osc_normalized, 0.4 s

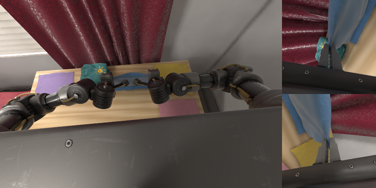R 461 -92 1049, 76 0 -65, 65 0 76, 5. L 461 119 1049, 76 0 -65, -65 -1 -76, 4. Base. Camera 109 -6 1616, 40 -4 -91, -9 -100 0

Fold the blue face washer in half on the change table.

[-0.194, -0.002, -0.233, -0.002, 0.127, 0.001, 0.87, -0.192, 0.001, -0.231, -0.002, 0.136, -0.001, 1.00, 0.000, 0.000, 0.000]
